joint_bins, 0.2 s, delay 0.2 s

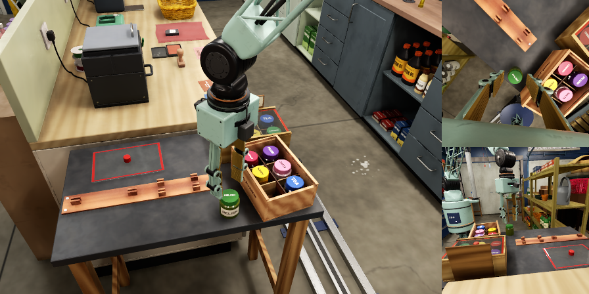R joints -46 45 97 0 38 11, 593 586 117, -1 0 -100, 58 -82 0, 68. Torso joints 164. Base. Camera 7 737 740, 75 -17 -64, -22 -98 0

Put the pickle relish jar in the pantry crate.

128 131 129 128 124 128 98 128 128 128 128
